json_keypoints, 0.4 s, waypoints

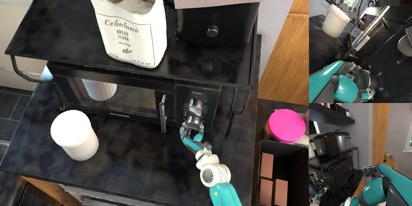R 340 -50 376, 2 84 -54, 100 2 8, 63, tips 10 -8 81, 14 69 82, 3 70 83, -8 70 80, -19 69 68. L 426 334 46, 100 0 0, 0 -96 29, 32, tips 10 -10 82, 14 -52 83, 3 -52 83, -8 -45 80, -18 -47 72. Camera 29 315 874, 47 15 -87, 21 -98 -6
{"right": {"points": [337.3, -150.6, 441.0, 298.5, -50.4, 373.1, 381.7, -48.7, 379.4], "thumb": [9.8, -7.6, 81.3], "index": [13.9, 69.4, 82.1], "middle": [2.6, 69.8, 82.7], "ring": [-8.3, 70.1, 80.3], "little": [-18.6, 68.6, 67.6]}, "left": {"points": [306.0, 334.0, 45.6, 425.9, 308.5, 53.4, 426.1, 358.7, 38.3], "thumb": [10.5, -9.6, 82.2], "index": [13.9, -51.9, 82.6], "middle": [2.8, -52.0, 83.1], "ring": [-8.1, -45.3, 79.9], "little": [-18.1, -47.2, 72.1]}}

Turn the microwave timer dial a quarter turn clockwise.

{"right": {"points": [337.5, -150.3, 441.0, 298.8, -50.1, 373.1, 381.9, -48.4, 379.4]}, "left": {"points": [306.1, 334.6, 46.1, 426.0, 316.3, 51.8, 426.2, 352.2, 41.0], "thumb": [11.5, -27.8, 78.0], "index": [13.4, -41.8, 80.8], "middle": [3.2, -44.0, 81.0], "ring": [-7.8, -44.6, 79.8], "little": [-18.0, -47.1, 72.1]}}
